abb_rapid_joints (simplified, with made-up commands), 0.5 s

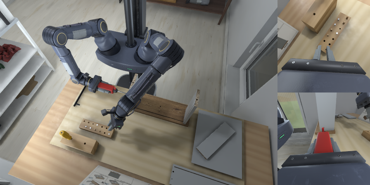R joints 0 61 -17 113 80 76 4, 385 -15 75, -1 98 -17, 100 1 2, 42. L joints 14 51 25 82 -30 31 -43, 633 104 105, 36 -39 -85, -86 -49 -14, 18. Torso joints 559. Base. Camera 861 362 988, -48 -17 -86, -31 95 -2
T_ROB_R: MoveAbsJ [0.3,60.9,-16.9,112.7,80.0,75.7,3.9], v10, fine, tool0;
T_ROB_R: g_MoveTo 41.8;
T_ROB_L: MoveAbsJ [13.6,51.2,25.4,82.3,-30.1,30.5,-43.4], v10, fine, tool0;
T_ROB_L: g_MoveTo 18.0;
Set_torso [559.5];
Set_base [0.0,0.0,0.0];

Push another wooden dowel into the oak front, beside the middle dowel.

T_ROB_R: MoveAbsJ [0.3,61.0,-16.9,112.6,79.9,75.8,3.9], v10, fine, tool0;
T_ROB_R: g_MoveTo 31.9;
T_ROB_L: MoveAbsJ [-5.8,61.4,19.6,66.9,-29.3,43.1,-29.8], v300, fine, tool0;
Set_base [0.0,0.1,0.0];
